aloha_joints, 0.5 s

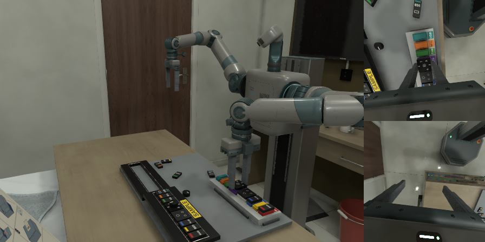R joints 11 124 -3 117 124 -83 20, 383 -501 255, 0 0 -100, 0 100 0, 128. L joints 113 66 -113 122 -83 83 -34, 489 368 68, 0 0 -100, -100 -5 0, 44. Torso joints 582. Base. Camera 1018 1086 545, -39 -88 -28, -92 40 1
[1.971, 1.153, -1.979, 2.123, -1.454, 1.450, -0.593, 0.35, 0.192, 2.172, -0.060, 2.046, 2.171, -1.441, 0.357, 1.00, 0.582, 0.000, 0.000, 0.000]

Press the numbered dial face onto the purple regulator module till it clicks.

[1.941, 1.154, -1.988, 2.122, -1.482, 1.425, -0.592, 0.24, 0.187, 2.174, -0.057, 2.045, 2.172, -1.441, 0.358, 1.00, 0.582, 0.000, 0.000, 0.000]
